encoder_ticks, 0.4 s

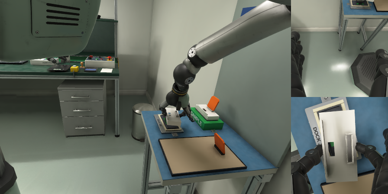R joints 84 52 -123 115 -33 -29 -158, 495 -201 71, 36 19 -91, 46 -89 0, 51, tips 0 -35 144, 23 79 145, 0 33 146, -23 87 141. L joints -50 49 56 127 -69 24 131, 349 352 264, 46 -69 -55, -83 -56 0, 126, tips 0 76 145, 23 -74 147, 0 -74 147, -23 -74 147. Torso joints 793. Base. Camera -137 -392 425, 81 43 -40, 50 -87 7
3007,2637,654,3351,1669,1724,246,51,0,-35,144,23,79,145,0,33,146,-23,87,141,1477,2603,2684,3490,1268,2317,3534,126,0,76,145,23,-74,147,0,-74,147,-23,-74,147,793,0,0,2048

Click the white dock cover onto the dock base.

3008,2602,653,3284,1697,1818,114,36,0,3,129,23,79,145,0,-20,118,-23,89,140,1477,2603,2685,3490,1268,2317,3534,126,0,76,145,23,-74,147,0,-74,147,-23,-74,147,793,0,0,2048
